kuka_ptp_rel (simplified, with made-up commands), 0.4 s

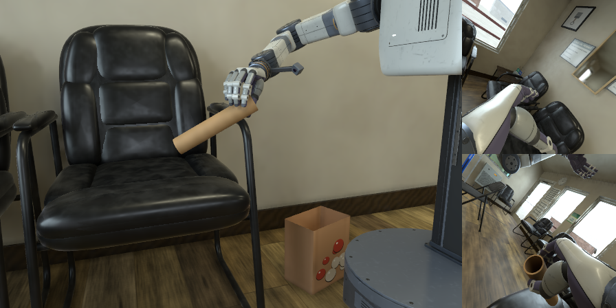R joints 67 81 -94 129 -4 -4 72, 458 -176 677, 39 39 -83, 53 64 55, 37, tips 16 19 124, 22 70 126, 4 72 125, -13 67 122, -27 67 109. L joints 80 14 -12 79 76 -80 64, 612 56 1146, -15 -96 -22, -99 16 -5, 96, tips 15 12 123, 21 -106 124, 4 -106 125, -13 -107 122, -28 -104 102. Torso joints 420. Camera 739 632 743, -28 -94 -21, -96 29 -3

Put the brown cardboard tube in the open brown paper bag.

R: PTP_REL {A1 12.87, A2 9.08, A3 -12.36, A4 -0.86, A5 -13.67, A6 25.93, A7 12.36}
R: GRIP(21.9)
